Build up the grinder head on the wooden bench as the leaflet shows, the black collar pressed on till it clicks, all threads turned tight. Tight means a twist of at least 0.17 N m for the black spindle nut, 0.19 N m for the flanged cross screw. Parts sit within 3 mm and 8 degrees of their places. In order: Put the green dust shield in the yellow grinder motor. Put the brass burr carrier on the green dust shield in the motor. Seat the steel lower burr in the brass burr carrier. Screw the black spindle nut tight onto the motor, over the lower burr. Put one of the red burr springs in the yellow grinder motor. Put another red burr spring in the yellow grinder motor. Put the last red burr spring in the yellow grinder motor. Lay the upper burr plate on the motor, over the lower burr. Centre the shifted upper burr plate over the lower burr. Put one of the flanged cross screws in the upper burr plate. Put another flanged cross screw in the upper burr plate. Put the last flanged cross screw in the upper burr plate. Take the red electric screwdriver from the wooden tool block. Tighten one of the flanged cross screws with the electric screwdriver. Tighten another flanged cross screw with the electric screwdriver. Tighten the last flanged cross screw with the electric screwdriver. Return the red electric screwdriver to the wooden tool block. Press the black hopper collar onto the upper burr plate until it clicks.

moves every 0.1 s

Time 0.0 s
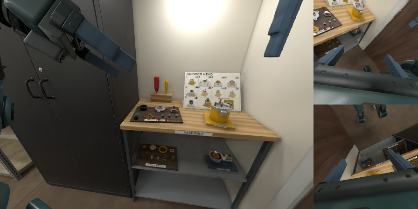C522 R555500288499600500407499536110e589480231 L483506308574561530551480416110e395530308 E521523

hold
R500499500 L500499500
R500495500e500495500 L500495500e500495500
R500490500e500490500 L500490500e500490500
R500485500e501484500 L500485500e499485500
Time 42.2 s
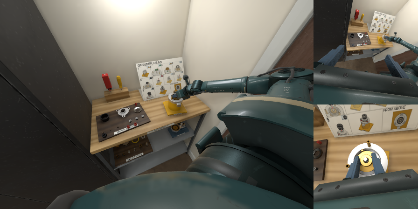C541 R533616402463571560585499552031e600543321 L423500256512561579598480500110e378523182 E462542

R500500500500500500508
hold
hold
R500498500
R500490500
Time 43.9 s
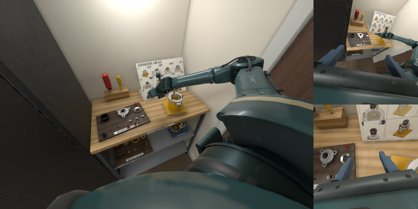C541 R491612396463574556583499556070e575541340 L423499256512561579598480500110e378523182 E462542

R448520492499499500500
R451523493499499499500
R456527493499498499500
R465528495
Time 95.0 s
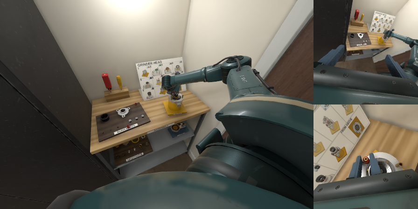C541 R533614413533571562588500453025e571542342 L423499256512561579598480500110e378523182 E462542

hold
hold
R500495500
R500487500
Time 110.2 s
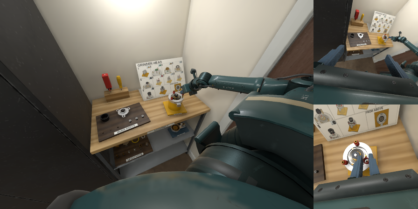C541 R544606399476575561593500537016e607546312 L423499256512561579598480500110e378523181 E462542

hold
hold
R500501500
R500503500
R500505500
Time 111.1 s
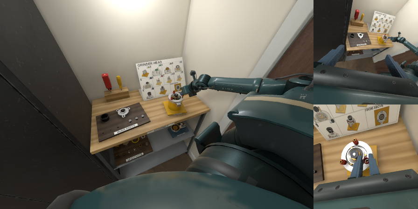C541 R544609399476575561593500537016e606545313 L423499256512561579598480500110e378523181 E462542

R500505500
R500506500
R500506500
R500506500
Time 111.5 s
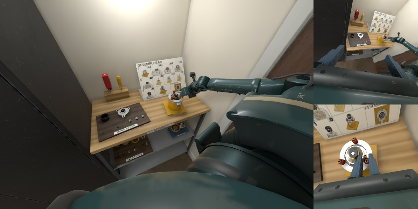C541 R544611399476575561593500537016e606545313 L423499256512561579598480500110e378523181 E462542

R500505500
R500505500
R500505500
R500506500
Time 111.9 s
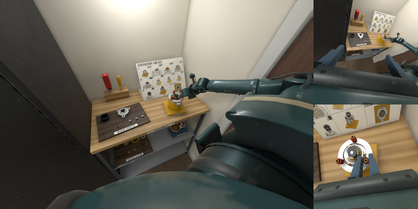C541 R544614399476575561593500537016e605545314 L423499256512561579598480500110e378523181 E462542

R500505500
R500500500
hold
hold
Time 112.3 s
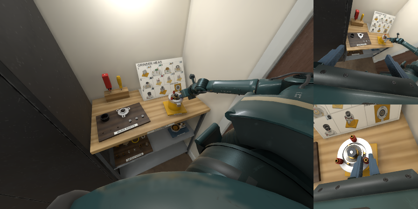C541 R544614399476575561593500537016e605545314 L423499256512561579598480500110e378523181 E462542

hold
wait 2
R500500500500500500510
R500500500500500500507
hold
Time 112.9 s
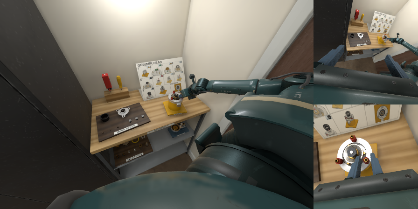C541 R544614399476575561593500537024e605545314 L423499256512561579598480500110e378523181 E462542

R500497500
R500491500
R500487500
R499486500500500500531
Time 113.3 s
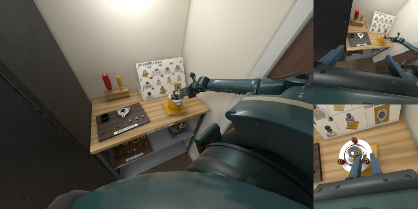C541 R544611399476575561593500537023e606545313 L423499256512561579598480500110e378523181 E462542

R490487499501498500500
R476488497501495501500
R461491496502493501500
R450496494502492501500
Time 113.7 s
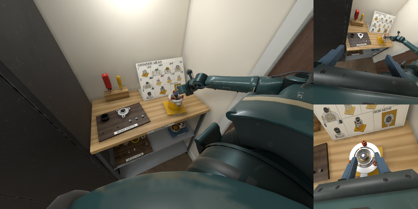C541 R535606398471574561590500543051e604544316 L423499256512561579598480500110e378523181 E462542

R444500493502492501500
R443502492501492501500
R443503492501493501500
R444504493502494501500e466493529
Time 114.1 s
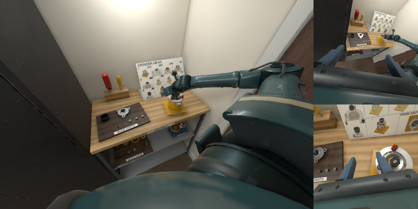C541 R512607395464572559585500552054e593541328 L423499256512561579598480500110e378523181 E462542

R444505493502494501500e463493528
R444506493502493501500e460496527
R444506493501493501500e459499524
R445508493501493501500e458500521
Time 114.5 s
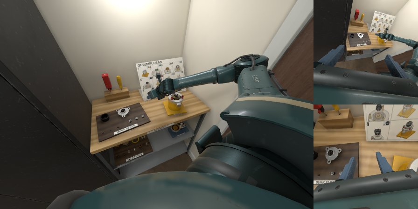C541 R489609392458571557580500560054e577540339 L423500256512561579598480500110e378523181 E462542

R445509492501494501500e456503519
R445510492502494501500e455506517
R445512492502493502500e454509512
R446514493501493502500
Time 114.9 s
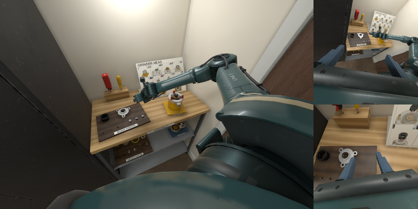C541 R466614389451569554574500567054e558542346 L423499256512561579598480500110e378523181 E462542

R447516493501493502500
R448518493501493501500
R455521493502493501500
R464522494502494501500e468517497
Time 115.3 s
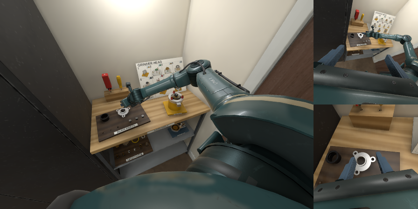C541 R445621386445567550567500574054e540548347 L423499256512561579598480500110e378522181 E462542

R477522496501496501500e476515497
R488517499500497501500e488511497
R496512500500498501500e497509498
Re500504499
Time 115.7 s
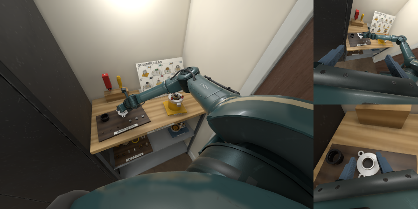C541 R438629385442566547563500577054e533554346 L423500257512561579598480500110e378523181 E462542

hold
hold
R501502500
R501508500
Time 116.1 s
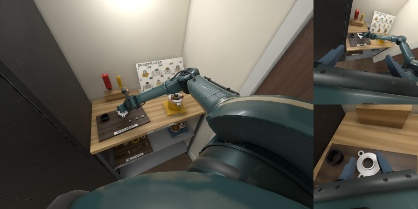C541 R438629385441566547563500578054e533554346 L423500256512560579598480500110e378523181 E462542

R500515500
R500517500
R500515500
R500509500
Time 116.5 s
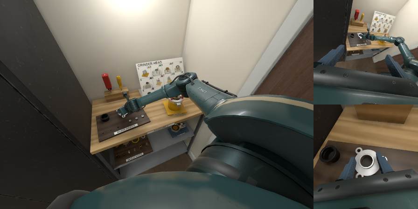C541 R438636385441566547563500578054e532559345 L423500256512561579598480500110e378523181 E462542

hold
hold
R500500500500500500474
hold
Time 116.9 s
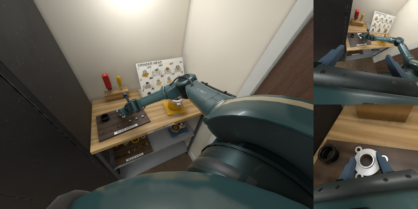C541 R438636385441566547563500578049e532560345 L423500256512561579598480500110e378523181 E462542

hold
hold
hold
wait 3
R500491500e499490503
